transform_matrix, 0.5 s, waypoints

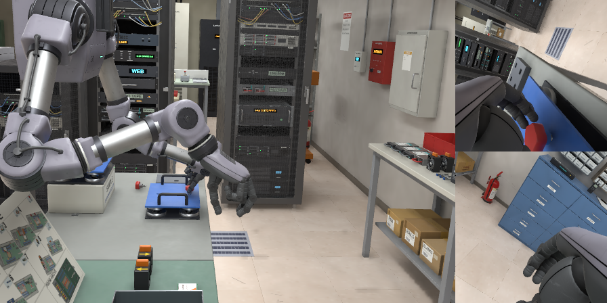R 429 -380 303, 0 0 -100, 100 0 0, 31, tips 15 24 125, 22 69 125, 5 69 125, -11 40 66, -27 37 59. L 345 463 81, -49 8 -87, -13 -99 -2, 43, tips 16 -18 124, 23 -75 126, 5 -75 125, -11 -40 66, -27 -37 59. Base. Camera 344 -1383 668, 7 97 -23, 100 -7 4
right matrix: 0.003 1.000 -0.003 0.429 1.000 -0.003 0.004 -0.380 0.004 -0.003 -1.000 0.303; gripper: 0.031; thumb: 0.015 0.024 0.125; index: 0.022 0.069 0.125; middle: 0.005 0.069 0.125; ring: -0.011 0.040 0.066; little: -0.027 0.037 0.059
left matrix: 0.863 -0.128 -0.490 0.345 -0.102 -0.992 0.078 0.463 -0.495 -0.017 -0.868 0.081; gripper: 0.043; thumb: 0.016 -0.018 0.124; index: 0.023 -0.075 0.126; middle: 0.005 -0.075 0.125; ring: -0.011 -0.040 0.066; little: -0.027 -0.037 0.059
base: 0.000 0.000 0.000

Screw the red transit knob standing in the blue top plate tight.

right matrix: 0.001 1.000 -0.002 0.428 1.000 -0.001 0.000 -0.381 0.000 -0.002 -1.000 0.303; thumb: 0.015 0.025 0.124; index: 0.022 0.070 0.125; middle: 0.005 0.069 0.126
left matrix: 0.951 0.273 -0.143 0.343 0.270 -0.962 -0.039 0.462 -0.148 -0.002 -0.989 0.082; thumb: 0.016 -0.017 0.125
